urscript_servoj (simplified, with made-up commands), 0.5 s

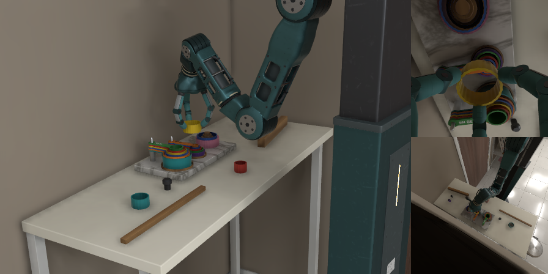R joints -3 16 124 -23 -105 -157, 462 -18 123, 0 1 -100, -84 55 1, 50, tips 0 -33 152, 29 17 152, -29 17 152. Torso joints 657. Base. Camera -588 1151 590, 62 -72 -31, -77 -64 -3
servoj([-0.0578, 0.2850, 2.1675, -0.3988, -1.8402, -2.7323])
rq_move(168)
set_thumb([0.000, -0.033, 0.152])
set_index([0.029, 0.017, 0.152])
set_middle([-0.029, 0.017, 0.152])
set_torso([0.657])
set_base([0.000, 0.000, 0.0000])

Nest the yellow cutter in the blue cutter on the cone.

servoj([0.1855, 0.3238, 2.0628, -0.2754, -1.7265, -2.8486])
rq_move(193)
set_thumb([0.000, -0.026, 0.150])
set_index([0.018, 0.010, 0.149])
set_middle([-0.019, 0.010, 0.149])
